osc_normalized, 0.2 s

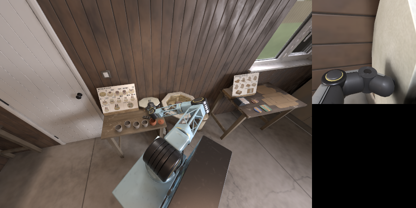R 621 -543 109, 73 -62 -29, -22 18 -96, 9, tips 0 25 126, 30 58 179, 0 58 178, -30 58 178. Base. Head -52 46. Camera -10 138 1031, 42 -55 -72, -79 -61 0

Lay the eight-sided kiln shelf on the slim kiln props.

[-0.029, 0.025, 0.060, -0.058, -0.067, -0.001, 1.00, 0.000, 0.000, 0.000, 0.000, 0.000, 0.000, 0.000, 0.000, 0.000, 0.000, 0.000, 0.000, 0.000, 0.000, 0.000, 0.000, 0.000]
